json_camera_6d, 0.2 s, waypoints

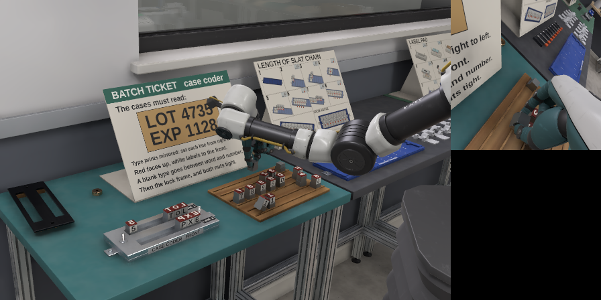R 77 31 1411, -5 92 38, 62 -27 74, 5, tips 15 33 124, 15 61 126, 6 44 67, -10 40 59, -21 40 54. Base. Camera 637, 5 -92 -38
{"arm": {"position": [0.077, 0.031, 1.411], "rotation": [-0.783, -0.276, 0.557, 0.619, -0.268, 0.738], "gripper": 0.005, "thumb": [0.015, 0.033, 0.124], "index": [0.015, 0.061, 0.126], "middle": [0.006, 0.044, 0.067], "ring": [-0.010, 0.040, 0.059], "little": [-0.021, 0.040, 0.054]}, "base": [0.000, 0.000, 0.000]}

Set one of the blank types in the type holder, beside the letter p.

{"arm": {"position": [0.053, 0.025, 1.368], "rotation": [-0.880, -0.216, 0.422, 0.471, -0.297, 0.830], "gripper": 0.000, "thumb": [0.017, 0.053, 0.117], "index": [0.019, 0.042, 0.118], "middle": [0.006, 0.044, 0.066], "ring": [-0.010, 0.041, 0.058], "little": [-0.021, 0.041, 0.052]}, "base": [0.000, 0.000, 0.000]}
